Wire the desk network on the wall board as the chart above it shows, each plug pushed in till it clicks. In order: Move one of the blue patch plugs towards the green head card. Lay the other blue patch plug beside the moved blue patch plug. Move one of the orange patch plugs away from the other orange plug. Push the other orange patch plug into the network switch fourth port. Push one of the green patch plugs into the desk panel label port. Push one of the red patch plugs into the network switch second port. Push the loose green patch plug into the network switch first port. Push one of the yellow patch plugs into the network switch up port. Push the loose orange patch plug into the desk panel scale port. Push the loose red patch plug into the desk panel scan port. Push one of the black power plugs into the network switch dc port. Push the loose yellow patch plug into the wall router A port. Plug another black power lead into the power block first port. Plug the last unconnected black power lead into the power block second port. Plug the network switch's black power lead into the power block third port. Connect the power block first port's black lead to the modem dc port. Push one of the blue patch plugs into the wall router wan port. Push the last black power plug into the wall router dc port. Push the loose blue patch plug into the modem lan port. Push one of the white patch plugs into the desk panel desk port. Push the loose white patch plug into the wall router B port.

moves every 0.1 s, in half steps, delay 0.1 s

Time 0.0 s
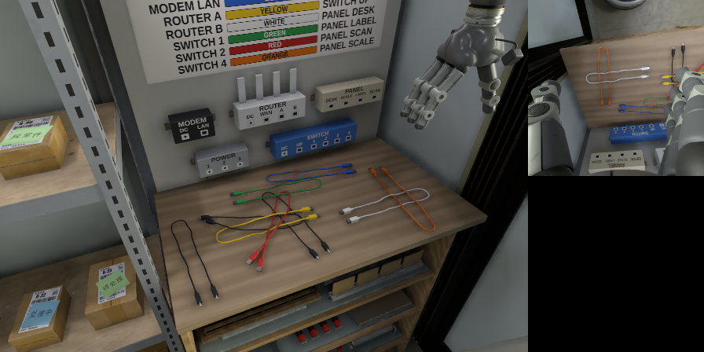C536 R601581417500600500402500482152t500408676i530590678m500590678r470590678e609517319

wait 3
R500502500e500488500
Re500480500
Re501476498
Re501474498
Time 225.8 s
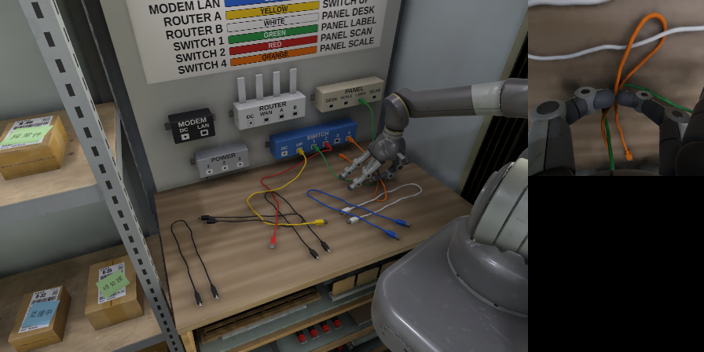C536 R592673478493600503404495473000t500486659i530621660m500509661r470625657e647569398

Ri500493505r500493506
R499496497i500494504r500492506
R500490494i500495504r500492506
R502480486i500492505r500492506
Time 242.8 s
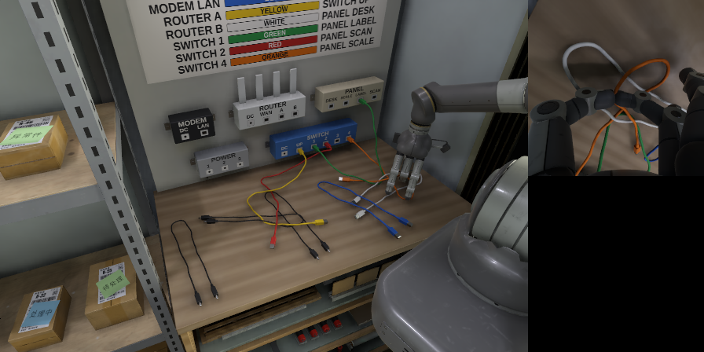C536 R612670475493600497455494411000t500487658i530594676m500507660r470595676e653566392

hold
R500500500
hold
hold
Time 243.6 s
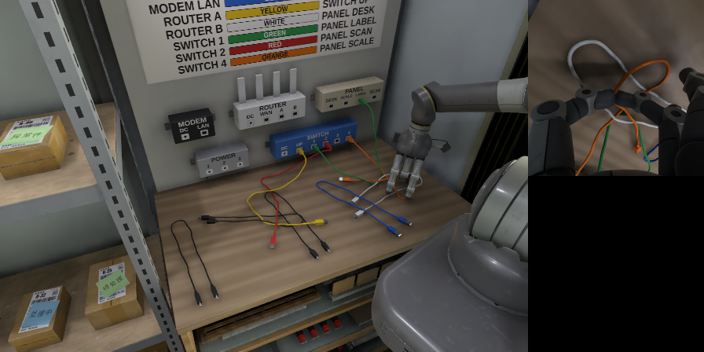C536 R612670475493600497455495411000t500487658i530594676m500507660r470595676e653566392

R517490520497498495500
R522492524498498493500
R525496527497498491500e477502520
R523500528497496491500
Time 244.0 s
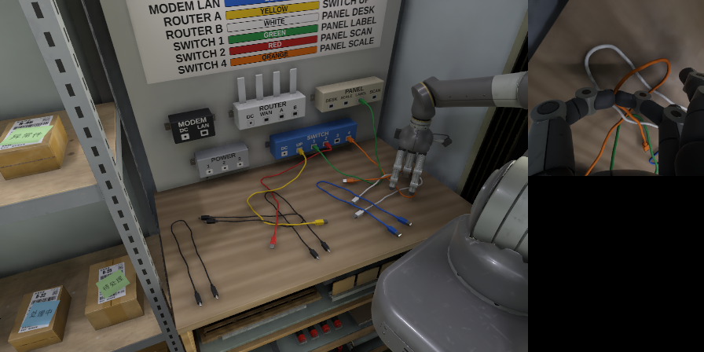C536 R616668480497600495457495410000t500487658i530594676m500507660r470595676e649565396

R519504525496496492500
R513502519498498493500
R509502511
hold
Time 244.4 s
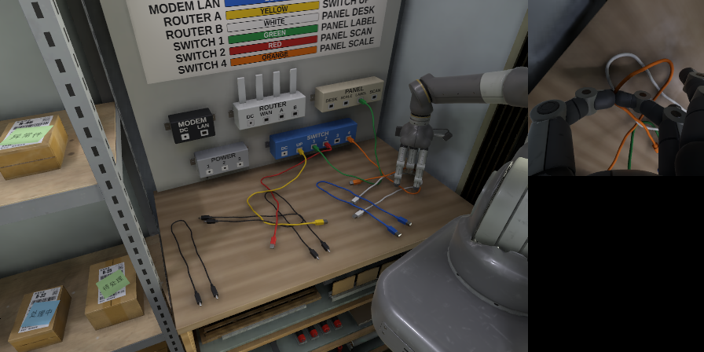C536 R621669485503600492458494409000t500487658i530594676m500507660r470595676e643566401

R502500501501500498500
hold
hold
R496492501
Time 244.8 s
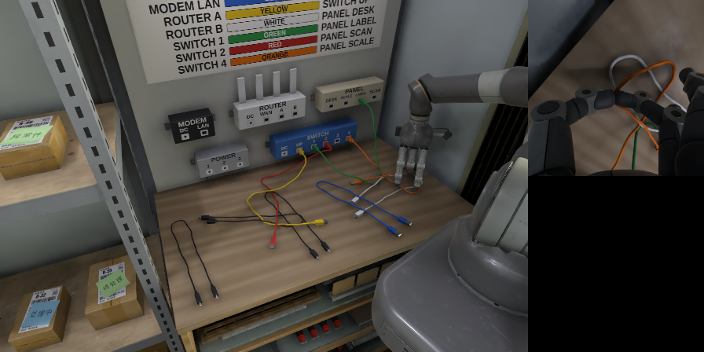C536 R621669486504600493458495409000t500487658i530594676m500507660r470595676e643566401

R493482502
R486468504501500503500
R480456504501500504500
R479448506501500504500e499478497
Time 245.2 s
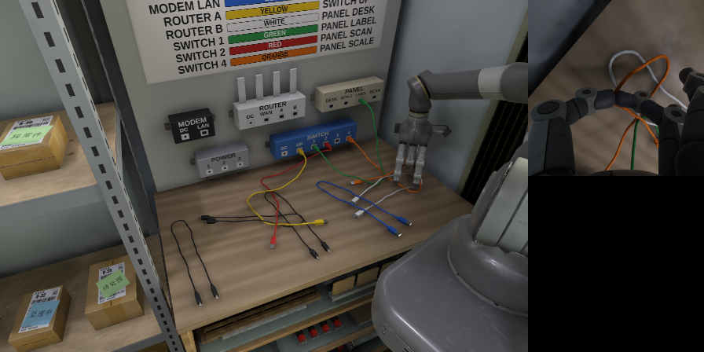C536 R619665486503600493458495409000t500487658i530594676m500507660r470595676e642563401

R477446505503500505500e501478498
R475446505502500507500e501478496
R475446505
R472446502501498504500
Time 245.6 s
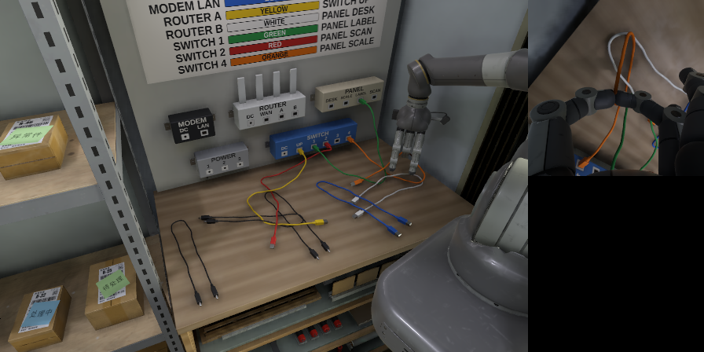C536 R614653487499600495458495409000t500487658i530594676m500507660r470595676e642558400

R469446499501496504500
R468446496501496504500
R464448493501496504500e500480494
R463448492501494504500e500480492
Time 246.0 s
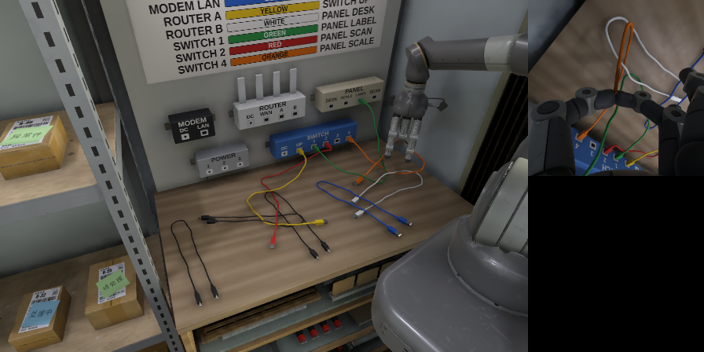C536 R608641487497600496461495408000t500487658i530594676m500507660r470595676e641551399

R463450491501494504500
R460456487501494503500
R455466482501492503500
R451472474499490502500
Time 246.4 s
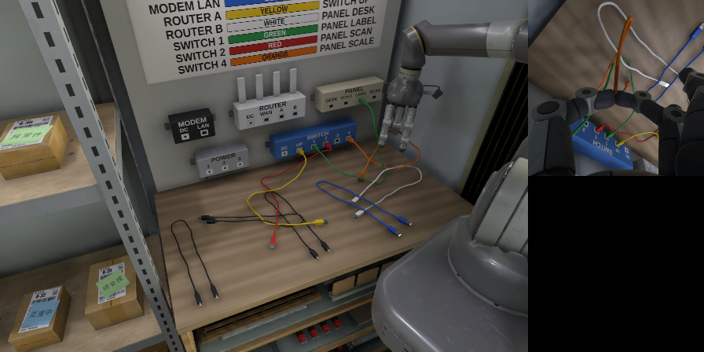C536 R599630485494600497465495407000t500487658i530594676m500507660r470595676e641545398

R451478470499490502500e497484497
R449480469500490500500e499488496
R449484469500490500500e496488499
R447488469499490502500e494488500
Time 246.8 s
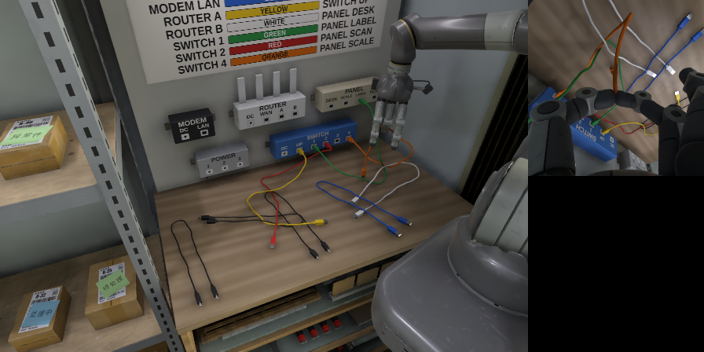C536 R588625479494600497472495404000t500487658i530594676m500507660r470595676e640541396

R447492469497492501500e491492501
R449496469498492499500e490496505
R448502471500492500500
R448506471499492502500
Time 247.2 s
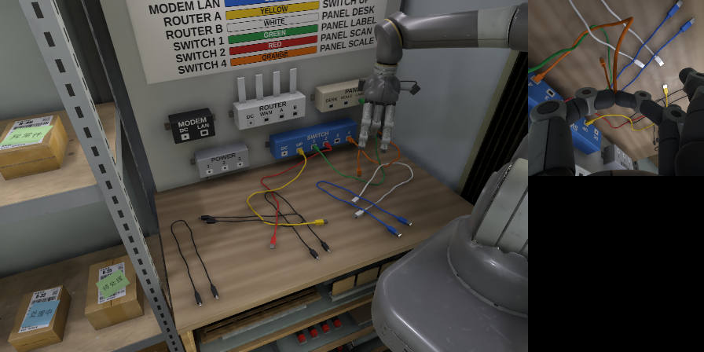C536 R576623472494600496479495402000t500487658i530594676m500507660r470595676e638539397

R448506471499492502500
R450504474500492500500
R455504476500492500500e488504511
R468504482499494502500
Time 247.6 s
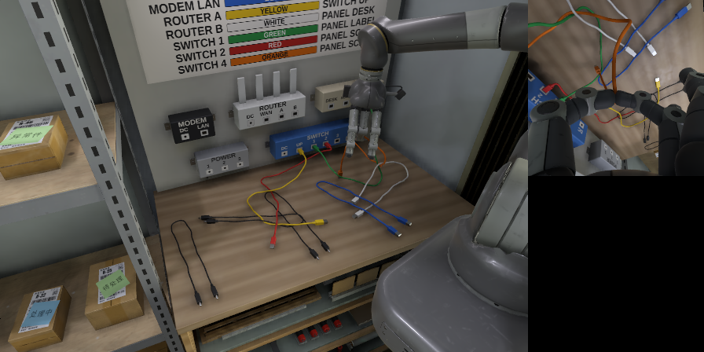C536 R565624466494600496485495401000t500487658i530594676m500507660r470595676e635538398

R479502487499496502500
R489500495
hold
hold
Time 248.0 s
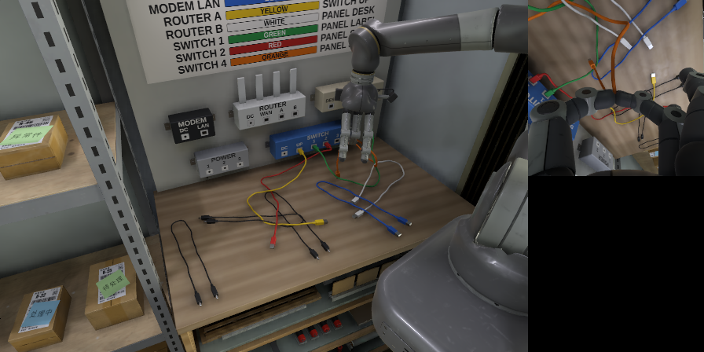C536 R559625463494600495488495401000t500487658i530594676m500507660r470595676e634539400

hold
hold
R502490501
R503480503
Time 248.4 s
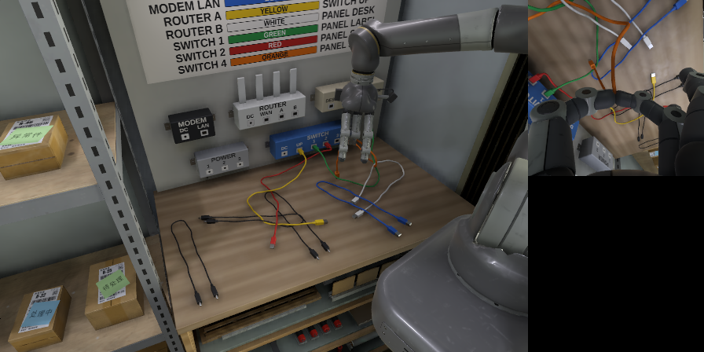C536 R559625463494600495488495401000t500487658i530594676m500507660r470595676e634539400

R506468506
R508458509
R505456506e495482494
R499462497498498499500e495486494
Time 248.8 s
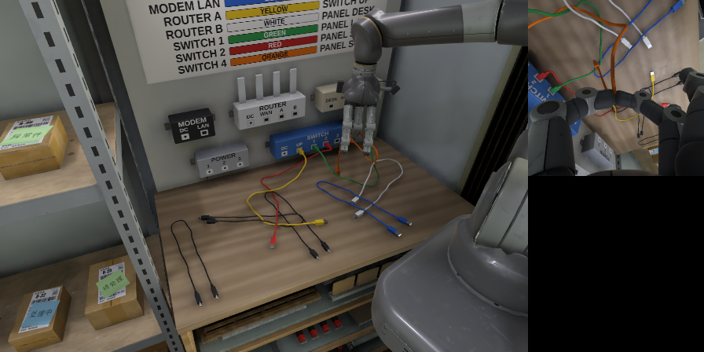C536 R561618464494600495488495401000t500487658i530594676m500507660r470595676e634535398

R488476486500496500500e495488496
R478490476500496500500e497490497
R477502474e498496499
R478512476500498500500e499504502
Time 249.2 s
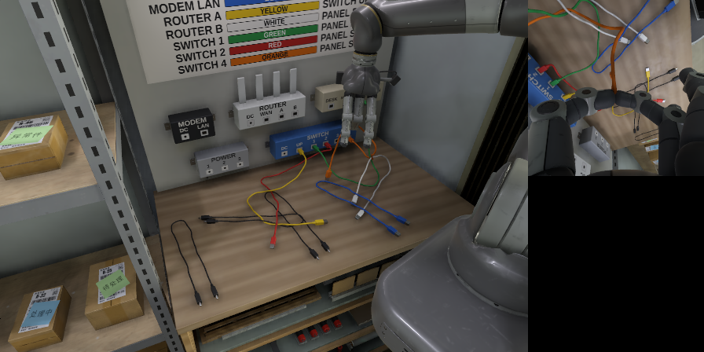C536 R558613461494600495490494401000t500487658i530594676m500507660r470595676e633532397

R484522483500498500500e500512506
R490526491
R495522494
R499516497
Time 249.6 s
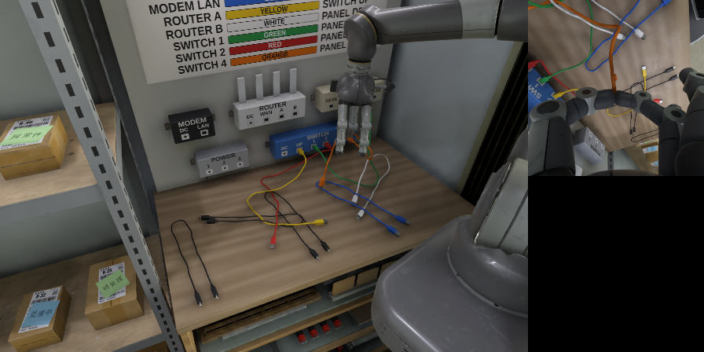C536 R555617458494600495491495401000t500487658i530594676m500507660r470595676e633534398

R501508498
hold
R500500500
hold
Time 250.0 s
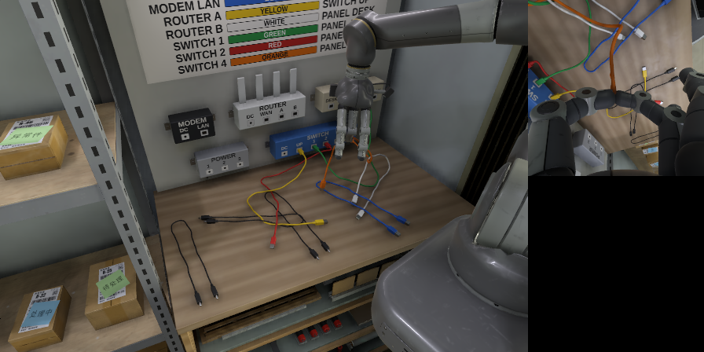C536 R555619457494600495492494401000t500487658i530594676m500507660r470595676e634535398

hold
hold
hold
hold
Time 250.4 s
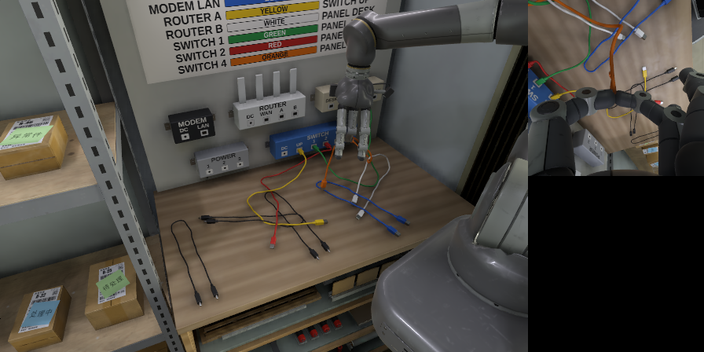C536 R555619457494600495492494401000t500487658i530594676m500507660r470595676e634535398

hold
hold
hold
R498500499
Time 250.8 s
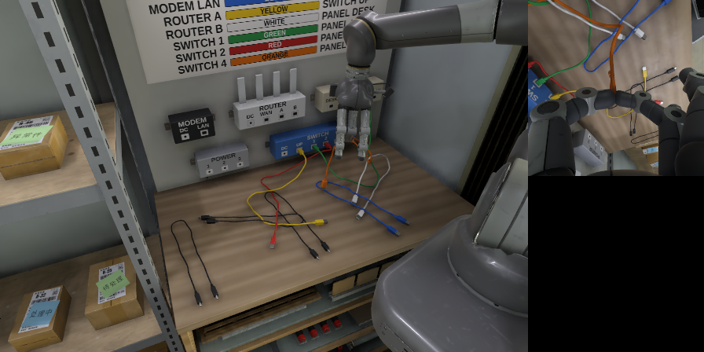C536 R555619457494600495492494401000t500487658i530594676m500507660r470595676e634535398

R494504500
R487512500
R477522499
R471528499
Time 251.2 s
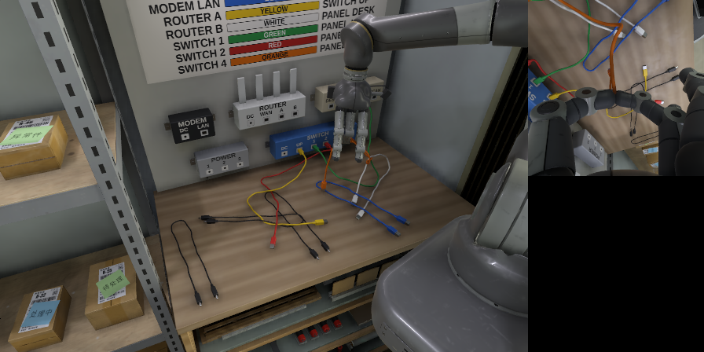C536 R553621457494600495491494401000t500487658i530594676m500507660r470595676e633536399

R473534498e486522519
R480538498501498498500e491524516
R492540498e498524512
R506538500502500501500
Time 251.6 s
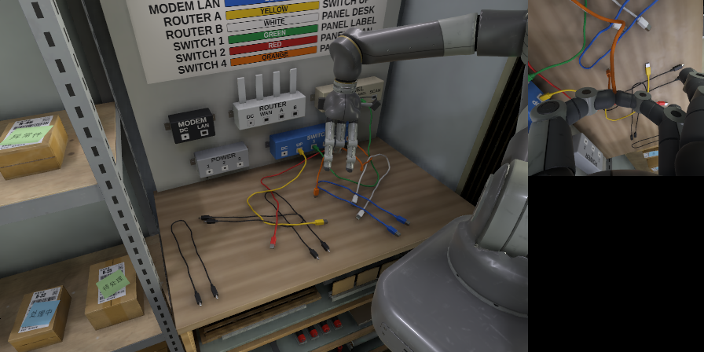C536 R547629457495600495492494400000t500487658i530594676m500507660r470595676e629540403

R521538500
R534536500
R540534500500502500500
R546532502
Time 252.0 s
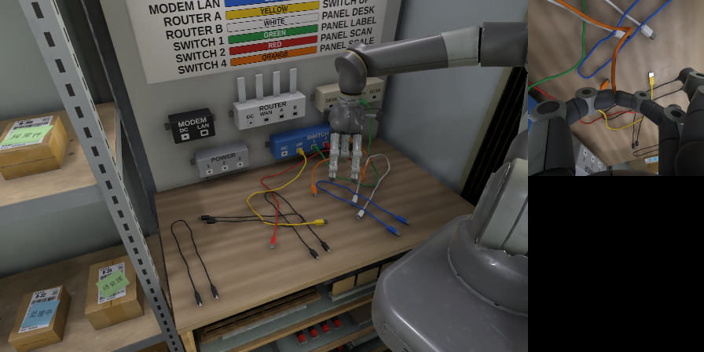C536 R553638457495600495492495400000t500487658i530594676m500507660r470595676e632544403

R547532502500502500500e529520486
R546534500500502500500
R544538499500502500500
R542542500500502500500
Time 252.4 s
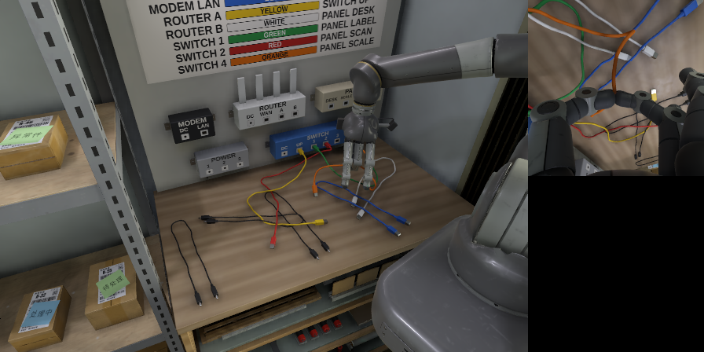C536 R563645457494600495490495401000t500487658i530594676m500507660r470595676e639548400

R540544500500504500500
R542544500e525524487
R540544500500502500500e522530490
R538542499
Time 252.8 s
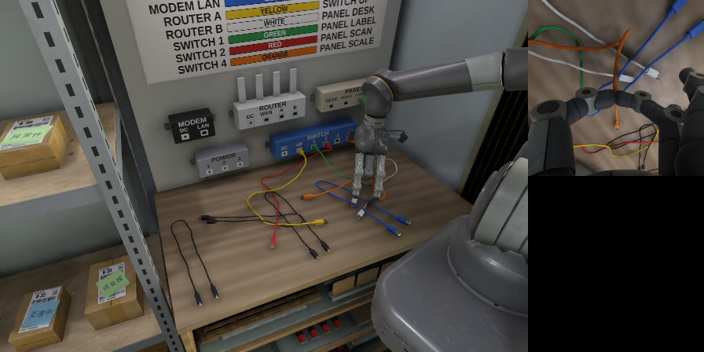C536 R572655457494600495488495401000t500487658i530594676m500507660r470595676e644553397

R532542497500502500500
R530540499501504498500
R527538500
R523534499e513524493
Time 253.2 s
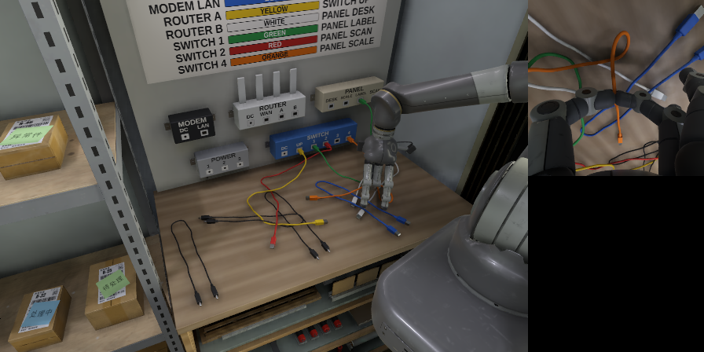C536 R580665457495600495486494401000t500487658i530594676m500507660r470595676e647557396

R519526500
R513516500502502501500
R506508500
R501502498500500500500
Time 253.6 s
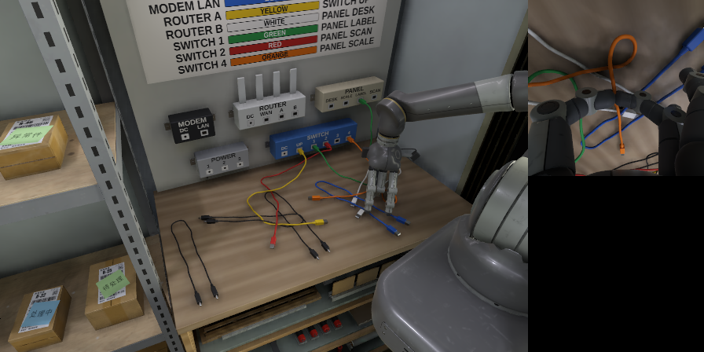C536 R583670457494600496485495401000t500487658i530594676m500507660r470595676e649561394

R500500500
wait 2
Rt500507496i500501500
Rt500503498i500508496m500494496r500508496
Rt500495499i500520489m500505499r500520489
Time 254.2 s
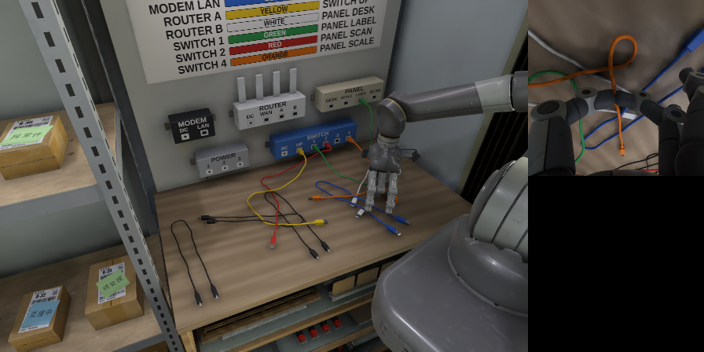C536 R583670457494600496485495401000t500487658i530595676m500507660r470595676e650561394

Rt500490500i500522487m500513500r500520488
Rt500490500i500520486m500513500r500516489
Rt500491501i500513490m500511501r500514489
Rt500493500m500504500
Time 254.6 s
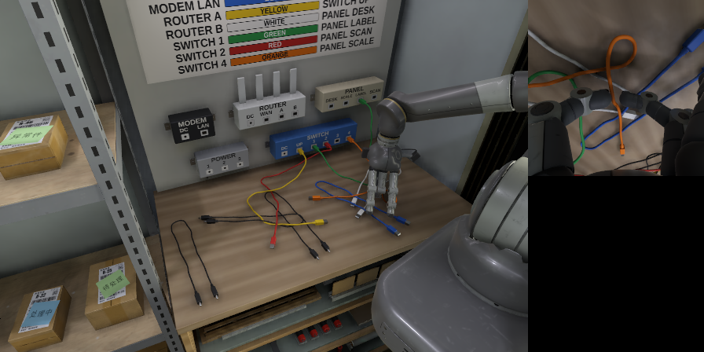C536 R583670457494600496485495401014t500480657i530617663m500517660r470615665e650561394

Ri500504497m500501500
R500498500
R500492500t500499501
R498484499t500500501
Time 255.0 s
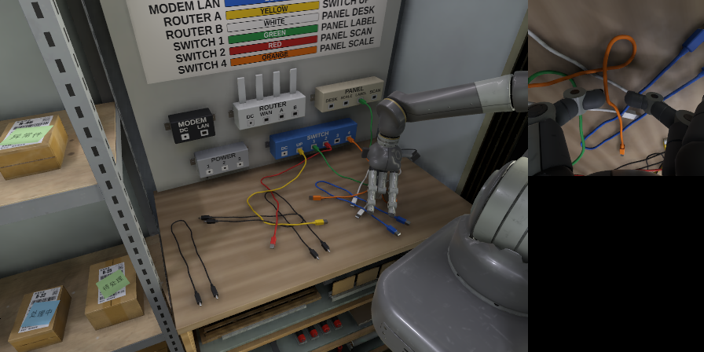C536 R583670457494600496485495401024t500474657i530624657m500521660r470624657e650561394

R494474500t500501501
R485468500t500502500
R466472500499498502500t500503500
R446480500499496504500e479500519
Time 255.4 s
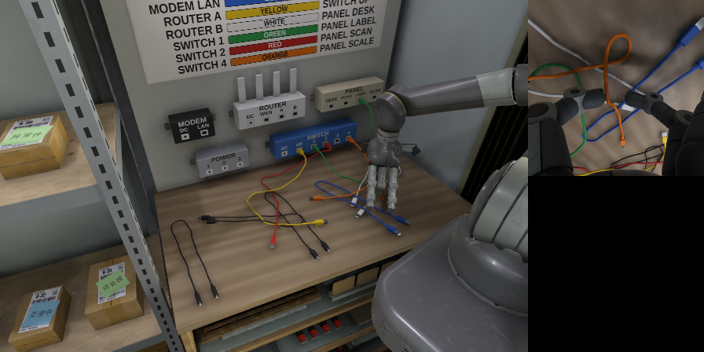C536 R582664457494600496485495401024t500474658i530624658m500521660r470624657e649558394

R429490501499496504500t500502500e473514527
R418498500499496504500
R414500500498496506500
R414500500498496506500
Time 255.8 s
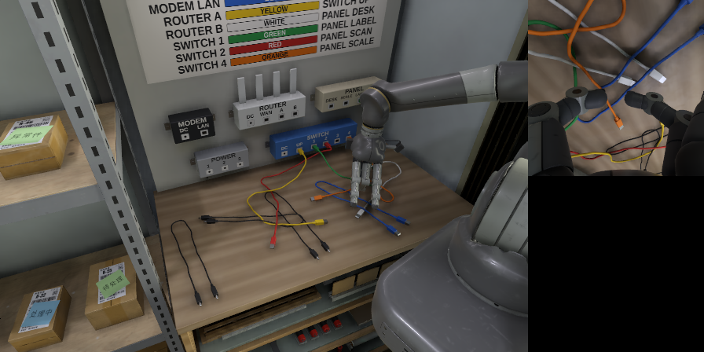C536 R567662457492600495488494401022t500476658i530624658m500521660r470624657e643559400

R414500500498494506500e456516532
R415498498498494506500e454520532
R418498500499496504500e456516528
R427500500501496504500e456514526
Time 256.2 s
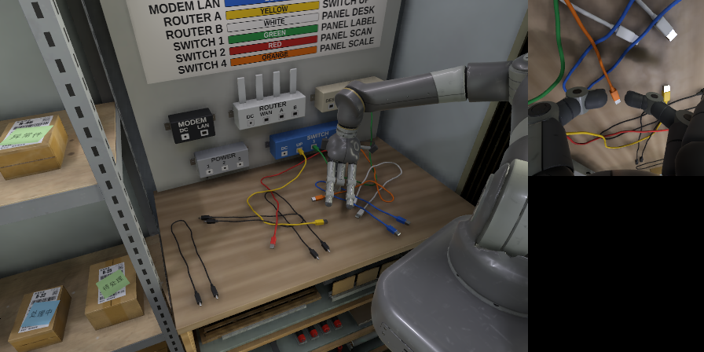C536 R548662457488599493492492401022t500476658i530624658m500521660r470624657e632562408

R446500500501496504500e469512518
R465500499e480506511
R483500501e490506505
hold
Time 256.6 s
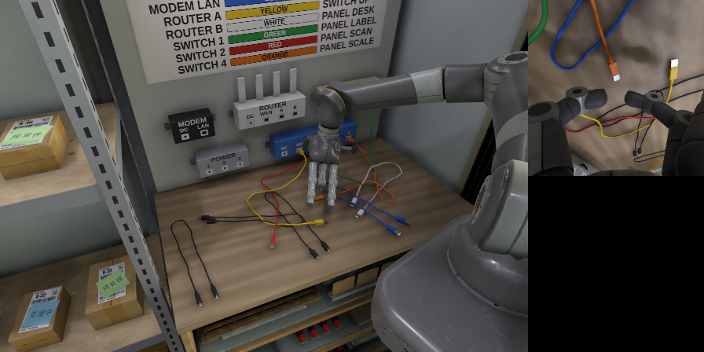C536 R535662457486599492495491401022t500476658i530624658m500521660r470624657e624564412

hold
hold
R509512499500486500500
R519528500499472502500
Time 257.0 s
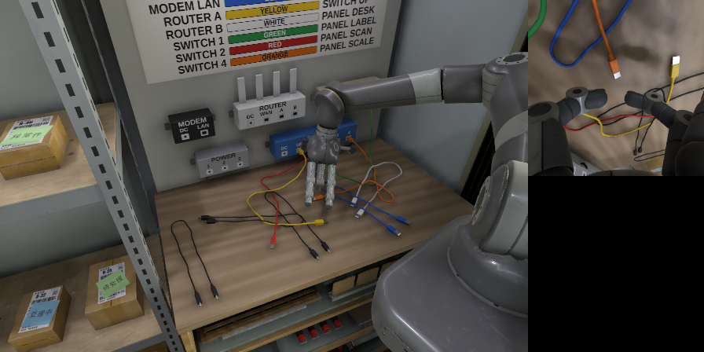C536 R534662457486599492495491400022t500477658i530624658m500521660r470624657e624565412

R525546500499462502500
R525556500500458500500
R515550498500472500500e494528505
R506538500500490500500e501528504
